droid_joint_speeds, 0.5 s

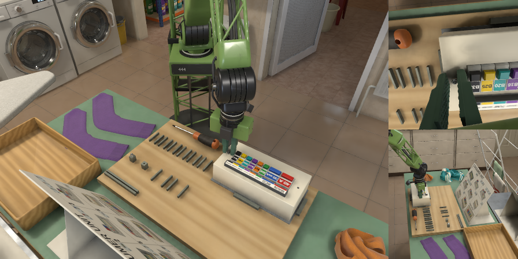R joints -9 38 105 0 37 34, 826 127 93, 0 0 -100, 42 91 0, 14. Torso joints 581. Base. Camera 1437 62 720, -75 -5 -66, -4 100 -3

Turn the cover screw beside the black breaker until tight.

[0.01, 0.00, 0.01, 0.01, -0.01, -1.51, 0.87, 0.000, 0.000, 0.000, 0.000]
